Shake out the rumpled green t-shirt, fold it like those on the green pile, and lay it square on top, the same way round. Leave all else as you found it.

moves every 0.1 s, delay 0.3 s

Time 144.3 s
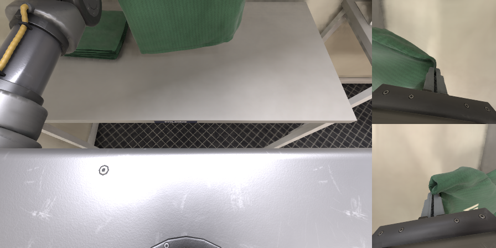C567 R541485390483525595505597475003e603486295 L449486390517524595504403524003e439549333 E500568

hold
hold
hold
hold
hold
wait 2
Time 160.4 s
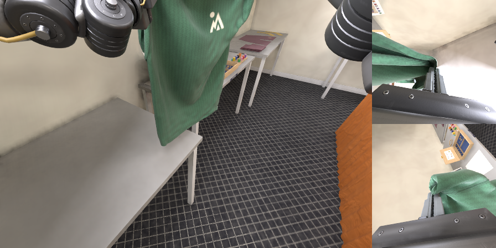C540 R545497435485524596518596478002e560508313 L474497378521466592493406467003e389511305 E500540

B500500473
R498500500 L498499499 B500500482
R497500500 L497499499e500497498
B505500498
B515500501
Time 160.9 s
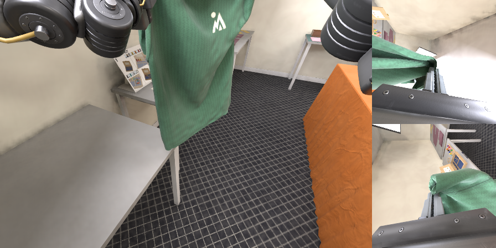C540 R544497435485524596518596478002e559508313 L474497377521466592493406467003e389511305 E500540

B528500501
L500503506 B540500501
B551500500
B558500500
B562500500
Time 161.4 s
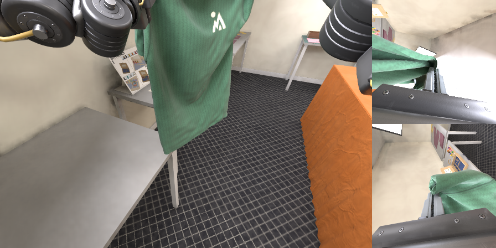C539 R544496435486524596518596479002e559509312 L474496377521466592493406466003e390511304 E500540

B564500501
B562500500
B560500500
B552500500
B543500501
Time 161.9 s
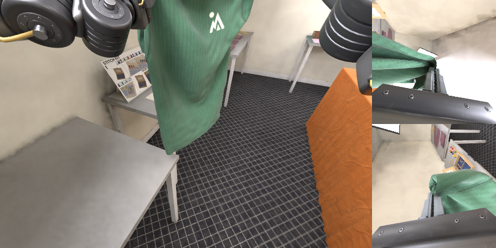C540 R544497435485524596518596478002e559509313 L473497377521466592493406467003e389511304 E500540

B532500500
B519500500
B507500501
B500500505
B499500510
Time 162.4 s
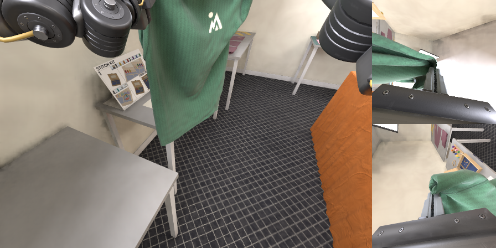C540 R544498435485525596518596478002e559508312 L474497377521466592493406467003e389510303 E500540

B500500517
B500500524
R497502503 B500500531
L497500500 B500500537
B500500542
